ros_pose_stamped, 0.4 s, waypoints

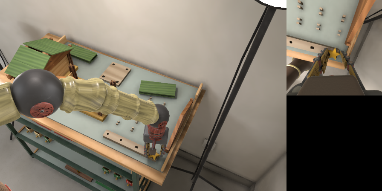R 702 -279 53, 1 0 -100, 56 -83 0, 46. Base. Camera 312 -569 1025, 47 43 -77, 68 -73 0
pose: {position: {x: 0.7015, y: -0.2791, z: 0.0530}, orientation: {x: 0.957, y: 0.291, z: 0.003, w: 0.000}}
gripper: {position: 0.0457}
base: {forward: 0.0000, left: 0.0000, turn_left: 0.000}

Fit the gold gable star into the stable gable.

pose: {position: {x: 0.7016, y: -0.2788, z: 0.0824}, orientation: {x: 0.957, y: 0.291, z: -0.001, w: 0.002}}
gripper: {position: 0.0364}
base: {forward: 0.0000, left: 0.0001, turn_left: 0.000}
